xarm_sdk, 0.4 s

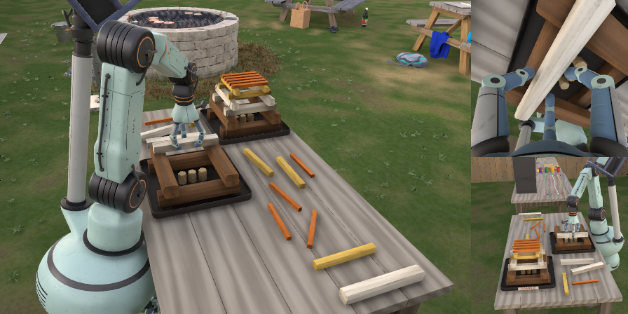R 278 187 122, 0 0 -100, -26 -96 0, 55, tips 0 -36 146, 30 18 146, -30 19 146. Base. Camera -246 -858 763, 49 70 -52, 82 -57 2
arm.set_servo_cartesian([277.6, 187.0, 122.5, -179.8, 0.1, -15.2])
arm.set_gripper_position(331)
arm.move_thumb(0.0, -36.1, 146.4)
arm.move_index(30.4, 18.3, 146.1)
arm.move_middle(-30.2, 18.5, 146.1)
base.move(0.0, 0.0, 0.0)

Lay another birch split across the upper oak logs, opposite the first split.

arm.set_servo_cartesian([288.9, 222.0, 158.8, -179.8, 0.1, -15.2])
arm.set_gripper_position(355)
arm.move_thumb(0.0, -38.1, 146.4)
arm.move_index(31.9, 18.8, 146.3)
arm.move_middle(-32.6, 18.5, 146.3)
base.move(-0.1, -0.1, 0.0)
